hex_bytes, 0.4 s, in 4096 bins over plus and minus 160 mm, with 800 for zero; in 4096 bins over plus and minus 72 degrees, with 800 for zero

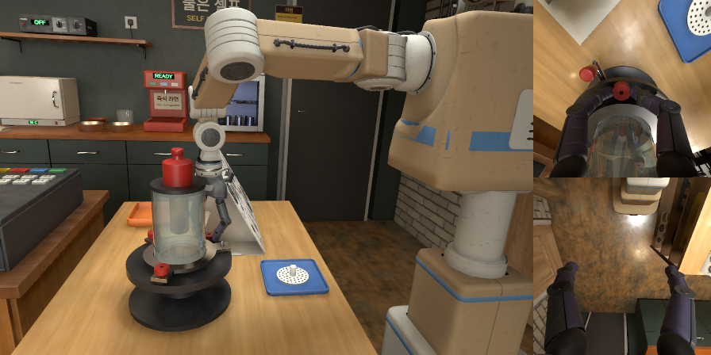R 588 6 1127, 0 100 0, -99 0 -13, 126, tips 0 -74 146, 0 74 147. L -121 360 761, 0 100 0, 88 0 -48, 20, tips 0 18 146, 0 -19 146. Base. Camera 480, 1 27 96, 100 -4 0

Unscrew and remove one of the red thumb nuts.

8008008008008008000008008008008008008008007FF807800800800C8680090585A800699886800800800
